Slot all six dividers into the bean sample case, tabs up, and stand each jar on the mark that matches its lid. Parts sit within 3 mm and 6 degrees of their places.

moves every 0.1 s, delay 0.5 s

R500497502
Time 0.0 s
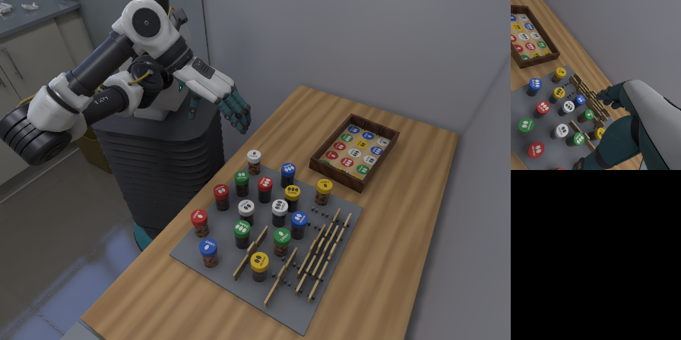C546 R477605385500600500598500480096t515488623i521606624m504606625r487607622l472604602e389602371

hold
R501497502i501500500r500489501l500498501
Ri502500500m501500500r500458494l502476507
Rm502500500r502436467l506446496
Rm502500500r503448447l507438468
Ri501500500r502475456l504462454
Rl502488462
Rl500500484
Rt500501500i500499500m500499500r500501495l501500494
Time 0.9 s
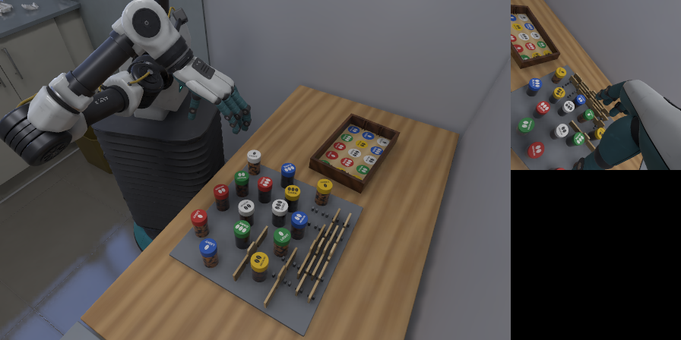C546 R477605385500600500598500480096t515488623i522605624m504606625r487578620l473590608e389602371

R503497498t500512501i500485501m500488500
R508497491i500485501
R512497485t500514501i500487500m500488500
R512497483t500512500i500489500m500488500
R511497485t500513500i500488500m500488500
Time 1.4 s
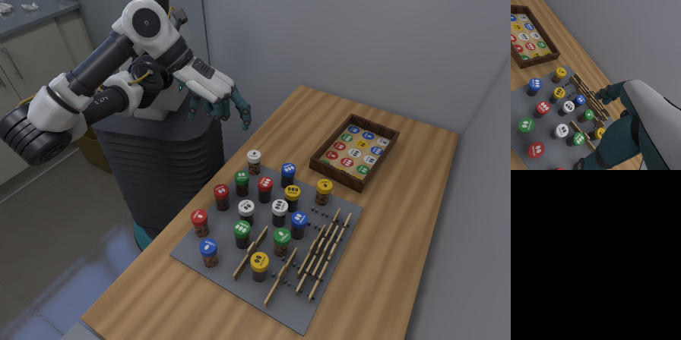C546 R477605385500600500598500480096t515488623i524605624m506606625r490539570l478539561e389602371

R510497488t500513500i500488500m500488500
R507496492t500512500i500488500m500488500
Rt500510500i500488500m500488500
Rt500509500i500488500m500488500
Rt500509500i500495500m500488500
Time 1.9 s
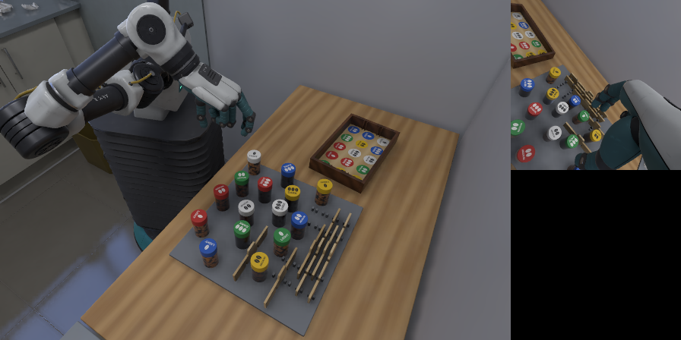C546 R481605379500600501598500480066t515506624i524585625m506589625r490540566l479539559e389599372

Rt500510500i500495500m500495500
Rt500504500i500497500m500495500
Rt500504500
R500497502t500504499i500497499m500496499
R500495503t500502500i500499500m500499500
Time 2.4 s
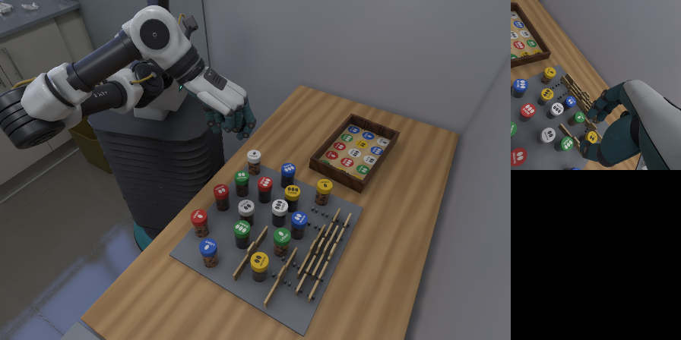C546 R483605376500600500598500480031t515522624i524566626m506570626r490540566l479539559e388594374

R500495504
Ri500501500
hold
hold
hold
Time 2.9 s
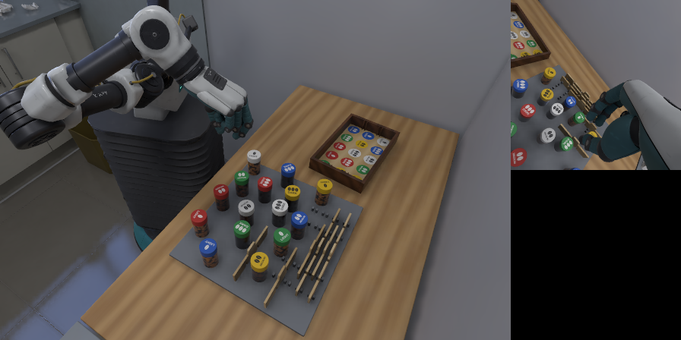C546 R483605376500600500598500480017t515531624i524562625m506563625r490540566l479539559e388595374

R500495501e501501498
R499490502e500495499
R498483502e498487500
R498478502e496479501
R499474502499500499500e495471503
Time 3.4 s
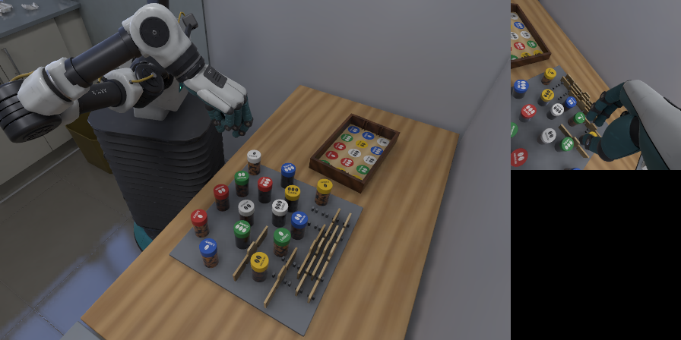C546 R483604376500600500598500480017t515530625i524563625m506563626r490540566l479539559e387592376

R500470502e493460509
R500468502e492454513
R500471502e495460510
R501475501e497471503
R501477501e499475500
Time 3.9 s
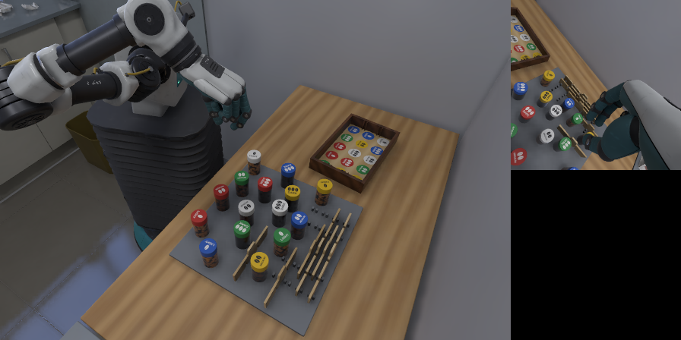C546 R483598376500600500598500480017t515530625i524563625m506563626r490540566l479539559e386585377

R501478501e499476499
R501476501e498472502
R501476502e499474501
R501475502e499472502
R501477502e499475500
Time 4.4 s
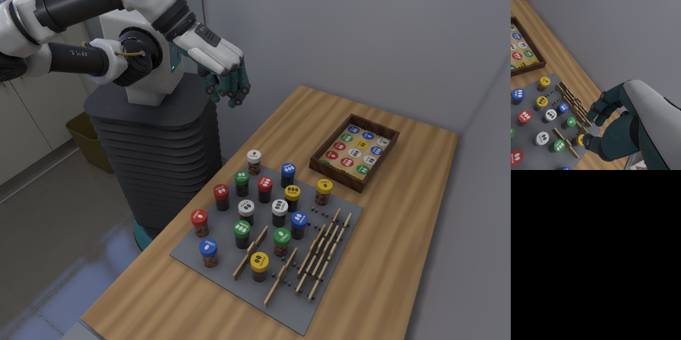C546 R482585377501600500598499480017t515530625i524563625m506563626r490540566l479539559e382565383

R501477501e500475500
R501478501e500477499
R501478501e500477499
R501479501e500478499
R502479502e500478499
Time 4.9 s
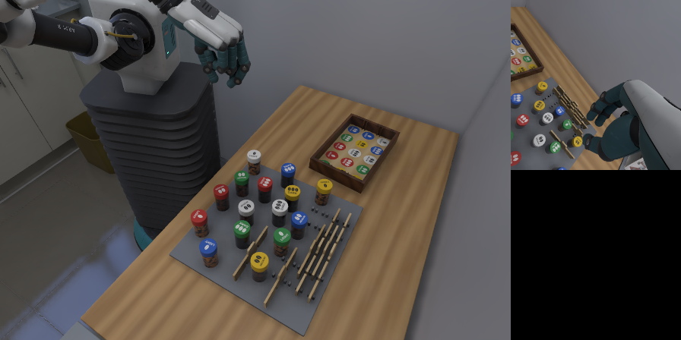C546 R483575377501600500598499480017t515530625i524563625m506563626r490540566l479539559e381549385

R502478502500500500500e500477499
R501477501e500477499
R501477501e501477499
R502477501e501478499
R502478501e501478498
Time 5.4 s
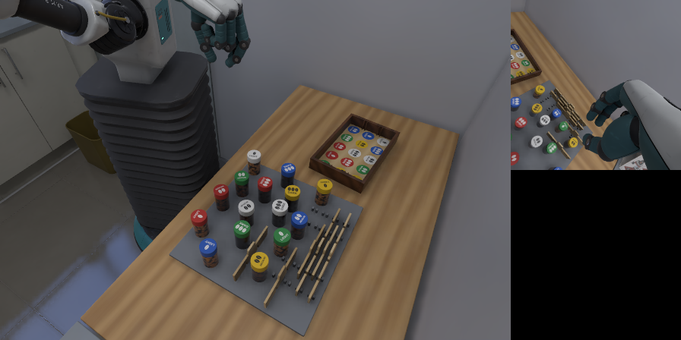C546 R483565376501600500598499480017t515530625i524563625m506563626r490540566l479539559e380536387

R502478501e501480497
R501479502500500501500e501480497
R501480502e501483493
R502484502e500490489
R502489501e500497490
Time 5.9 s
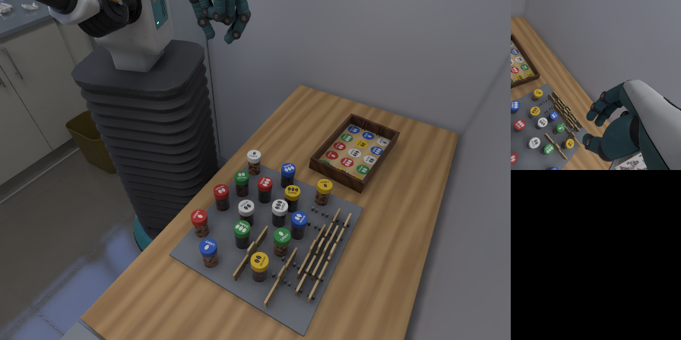C546 R483554376501600500598499480017t515530625i524563625m506563626r490540566l479539559e380523388

Re501501495
hold
hold
R501497502
hold
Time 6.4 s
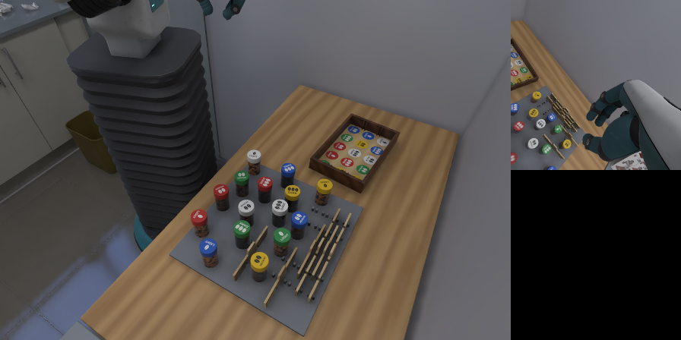C546 R483546377500600500598500480017t515530625i524563625m506563626r490540566l479539559e380512388

hold
hold
R502497498500500499500
R503495494500500498500
R505492489499500496500
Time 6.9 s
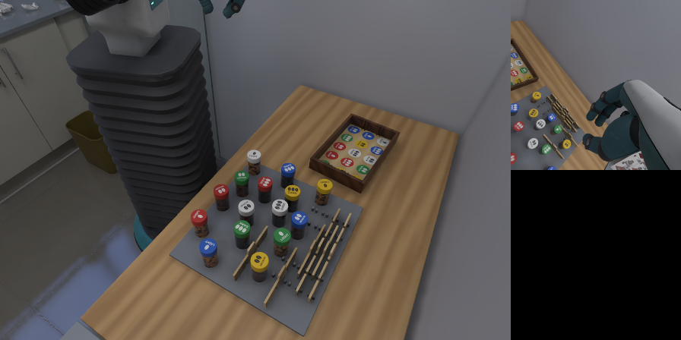C546 R483546376500600500598500480017t515530625i524563625m506563626r490540566l479539559e380511387

R506490485499501494500
R507489480499501493500
R508489474499501492500
R509489468498502491500
R509490463497503490500
R508491458497504489500
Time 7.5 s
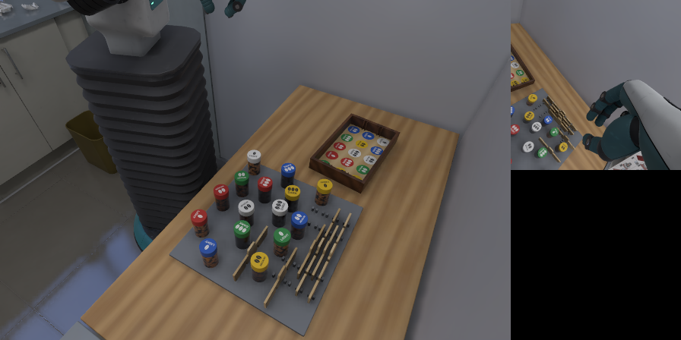C546 R484544373503600499598497480017t515530625i524563625m506563626r490540566l479539559e380513386

R508494454498504489500
R507499450499505490500
R506505447498507490500
R506512446498508491500
R507519445499508492500
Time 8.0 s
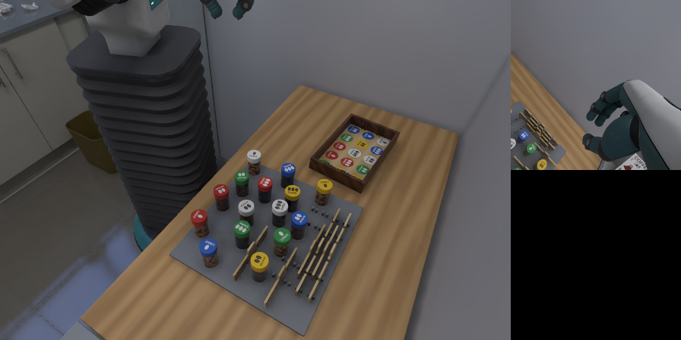C546 R488540358518598496596482477017t515530625i524563625m506563626r490540566l479539559e382524378

R507527446500509494500
R507535449501510496500e527547492
R509544453502510497500e531549495
R510551457502509500500e532546499
R513559464502508501500e535545503
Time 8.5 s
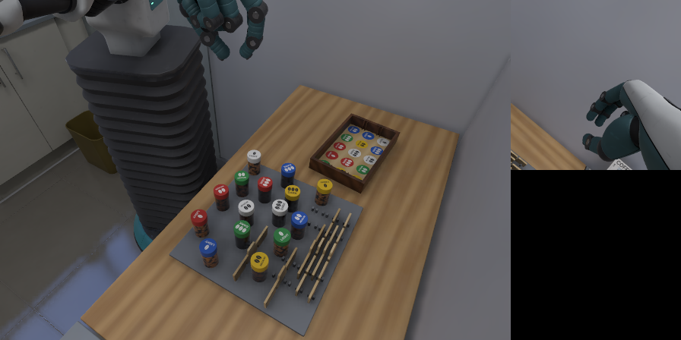C546 R491542332534594492588466468017t515530625i524563625m506563626r490540566l479539559e388545369

R515563472503508504500
R517568480503507505500
R519569489503506507500
R520568497503504508500
R521567505503503509500
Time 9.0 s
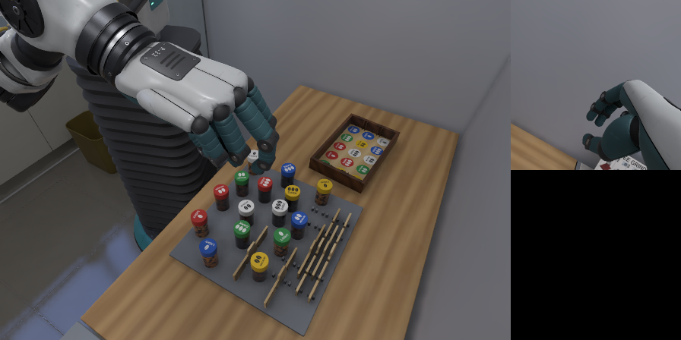C546 R495563308537592490581463454017t515530625i524563625m506563626r490540566l479539559e401566366

R522563511503501509500
R522561517503500510500
R522555521503499510500
R520549523502499509500
R518543524502498509500
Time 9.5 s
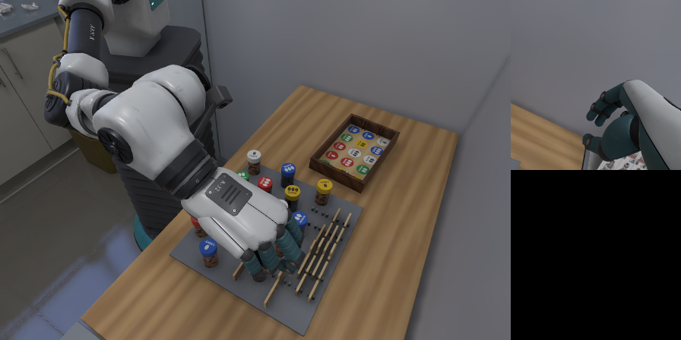C546 R504597300527596493579474445017t515530625i524563625m506563626r490540566l479539559e419585371

R515537524501498508500
R513529522501497507500
R511524520501497505500
R508516516501498504500
R505511513500499503500
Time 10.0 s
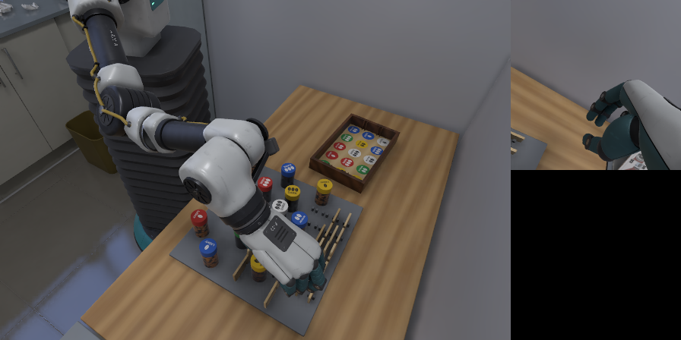C546 R514625308511599498583489445017t515530625i524563625m506563626r490540566l479539559e435596380

R502505508500499502500
hold
hold
hold
hold
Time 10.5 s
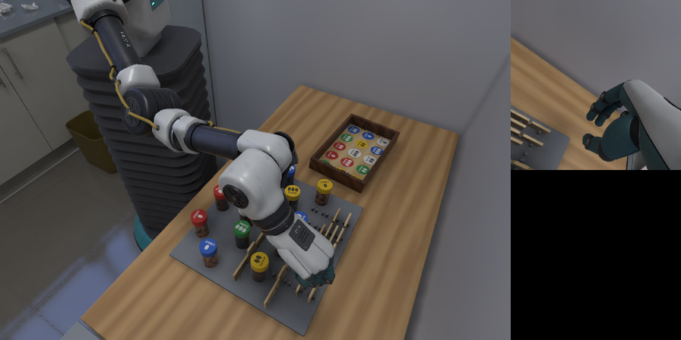C546 R520639317501600500585499448017t515530625i524563625m506563626r490540566l479539559e443600387

hold
R498497501
hold
hold
R498498502
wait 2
R499499502
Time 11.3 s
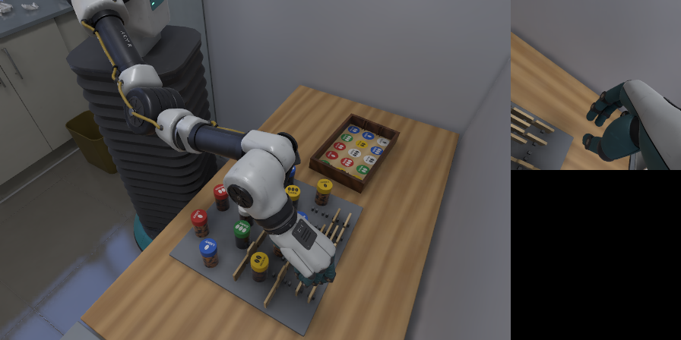C546 R520640318500600500586500449017t515530625i524563625m506563626r490540566l479539559e444601388

R499504501e502503500
R499512502e502512499
R499521502e501521499
R499527502e501526499
R499526501e501526499
R499522501e500525498
R499520502e500525498
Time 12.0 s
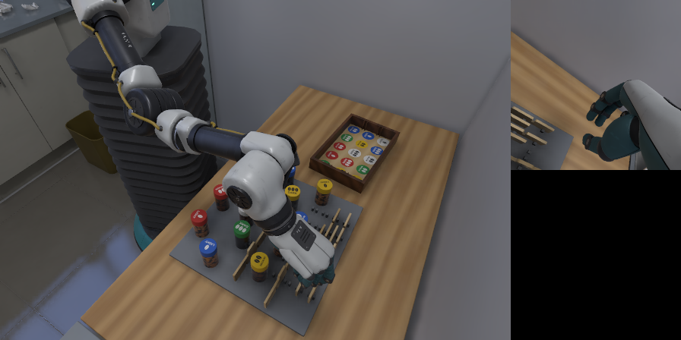C546 R520641318500600500586500449017t515530625i524563625m506563626r490540566l479539559e444601388

R498519502e500524498
R499514502e499522497
Re500516496
hold
hold
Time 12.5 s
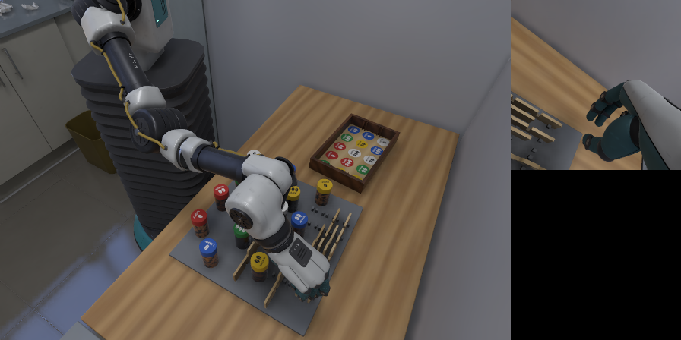C546 R520654318500600500586500449017t515530625i524563625m506563626r490540566l479539559e444613387

hold
hold
hold
R498510500
R497521498
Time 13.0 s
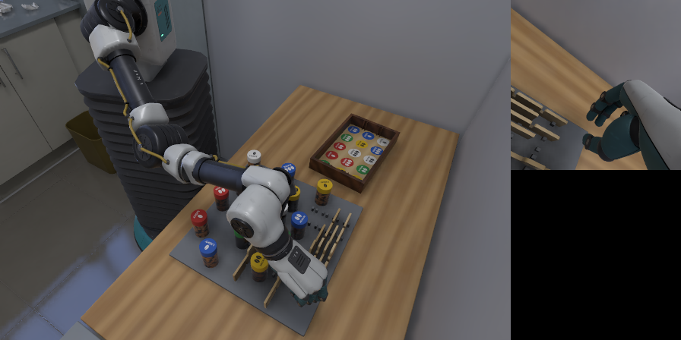C546 R520660318500600500586500449017t515530625i524563625m506563626r490540566l479539559e443623386

R497531498
R497533498499500500500
R498530500
R499524501
R500516503
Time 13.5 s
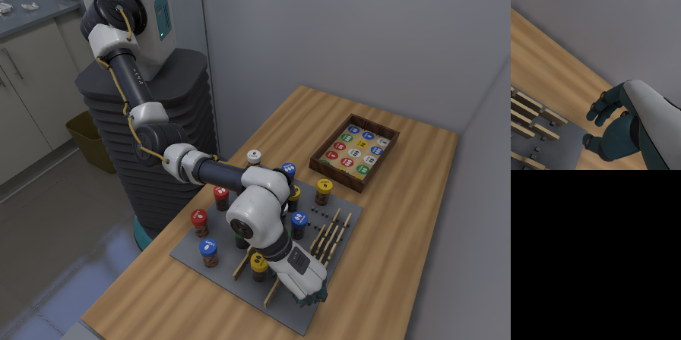C546 R520662318500600500586500449017t515530625i524563625m506563626r490540566l479539559e443623386

R500511504
R502506508
R504502512
R506499514
R506498514
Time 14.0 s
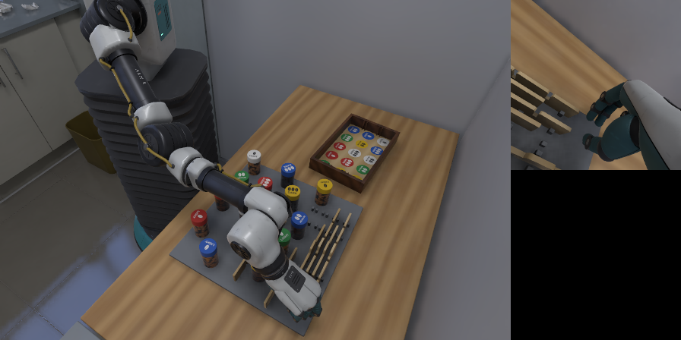C546 R519676317500600500586500449017t515530625i524563625m506563626r490540566l479539559e445625389

R506498514
R506498514
R506498514
R506498514
R506498514
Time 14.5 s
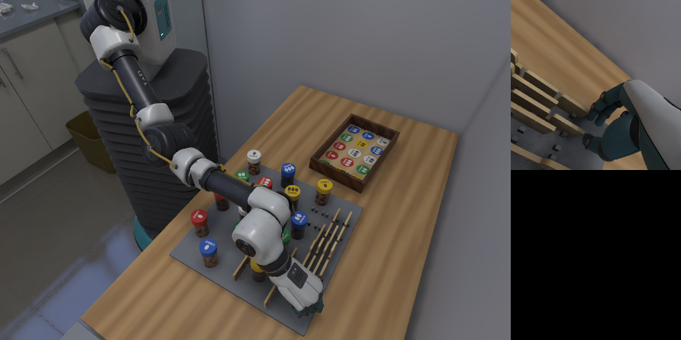C546 R522679320500600500586500449017t515530625i524563625m506563626r490540566l479539559e446627391

R506498513
R504498509
hold
hold
hold
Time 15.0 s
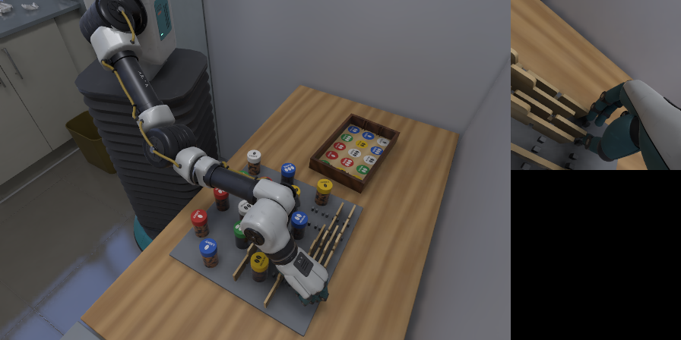C546 R525679326500600500586500449017t515530625i524563625m506563626r490540566l479539559e446630393

R498495500t500504499m500498499
R498490499t501510497i499497499m500495498r500501498l500500499
R498481501t500504499i500499500m500498499r500500499l500501500
R501472504t501509498i499496499m500496499r500501498l500501499
R508468514t501513495i499493498m500494497r500500497l501500497
R517468525t501515494i499492497m500493497l501500497
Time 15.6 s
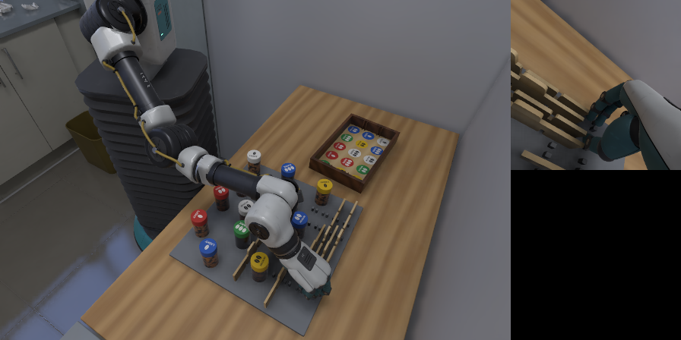C546 R527679329500600500586500449017t515530625i524563625m506563626r490540566l479539559e446631395

R526475538t499491503i501502502m500504502r500500502l500500501
R530483544r500500502l500500502
R531492546i501504502r500500502
R528496542r500500501l500500501
R524497535l500500501
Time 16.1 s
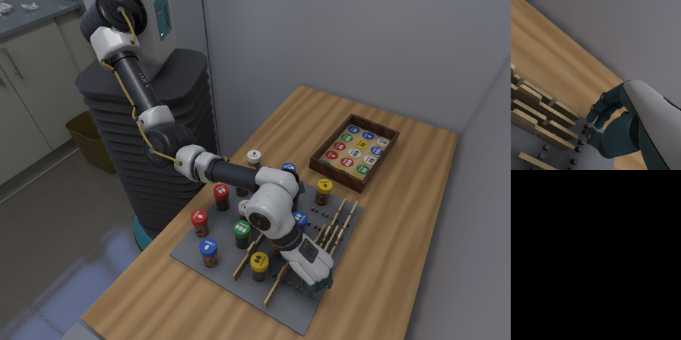C546 R528671330500600499586500449001t516542622i523558624m506557623r490541564l479540558e445631394

R520499530
R516498524
R512499519
R506498511
R502498505
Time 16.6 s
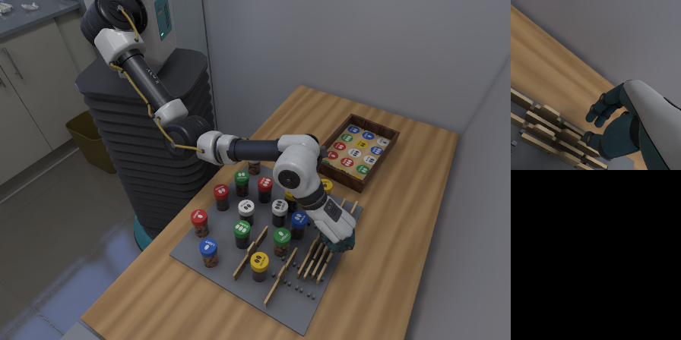C546 R542664349500600499586500449012t515534624i524561626m506561625r490540565l479539559e455633404

hold
hold
hold
hold
hold
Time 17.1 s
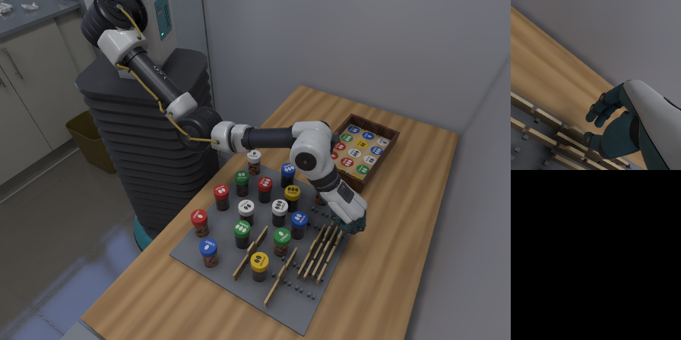C546 R549664360500600500586500449013t515533625i524561626m506561625r490540566l478539559e461633412

hold
R500507501
R500515501500501500500
R500520501
R499517501
R499514501
R499511501
R499506501
hold
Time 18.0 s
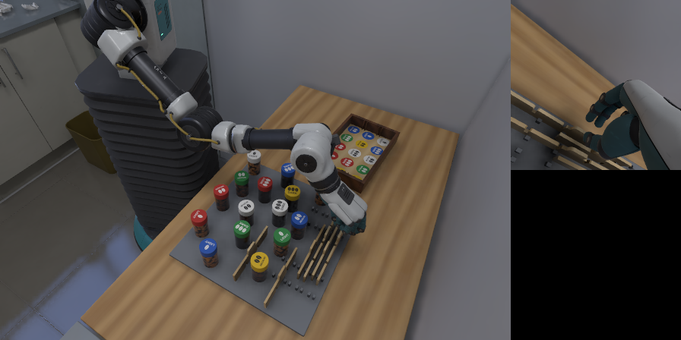C546 R550667360500600500586500448013t515533625i524561626m506561625r490540566l478539559e461633412

hold
hold
R499498501t500506500i500494500m500495500
R499499501
Rt500506500i500494500m500495500
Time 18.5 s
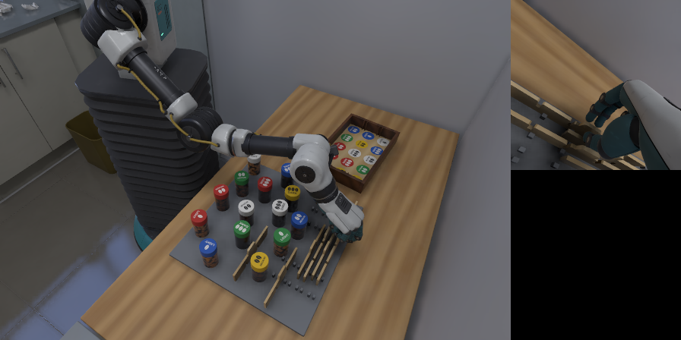C546 R550674360500600500585500448013t515533625i524561626m506561625r490540566l478539559e461634413

Rt500506500i500493500m500495500
Rt500501500i500499500m500495500
Rt500504498i499497498m500499499
Rt501509497i498495497m500498498r500500499l500500499
R499497501t501515495i499494497m500497497r500500497l501500497
R499486501t501515495m500495497
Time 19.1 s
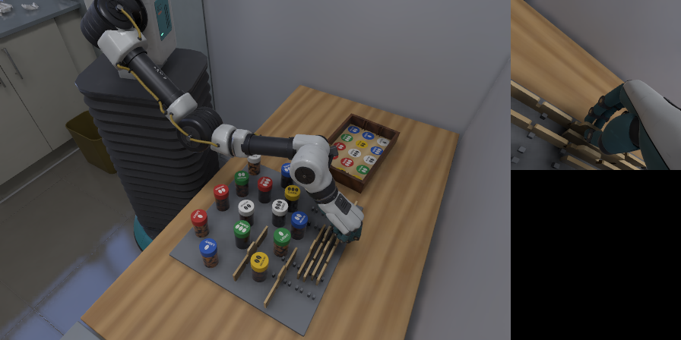C546 R550675359500600500585500448003t515538625i524556626m506556626r490540566l478539559e461634413

R499473501i498492497r500500497
R499459501t501512496r500500497l501500498
R500452504l500500498
R504450517500502500500
R510454533500504500500r500500497l500500498
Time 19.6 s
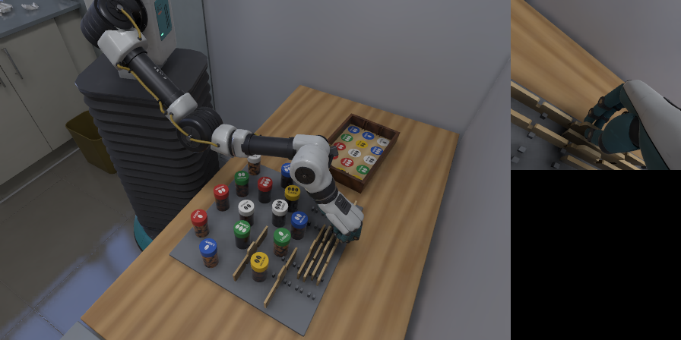C546 R550675359500600500585500448001t515539625i524555626m506555625r490540564l479539557e461634413

R514470548500507500500
R516485555500508500500t502513496r500501497l500501498
R515497555500508501500
R514499550500507500500
R512500542500506500500r500501499l500501499
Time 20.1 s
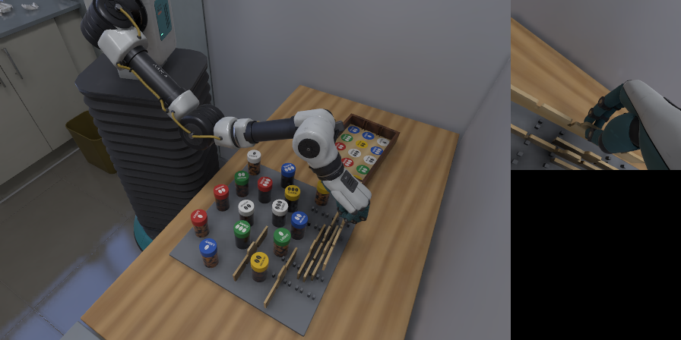C546 R551655363500600500584500446000t515540625i524554626m507555625r490540561l479540555e463631412

R510501535500505500500
R507502527500504500500
R505503520r499501499l500501499
R502503512500501500500
hold
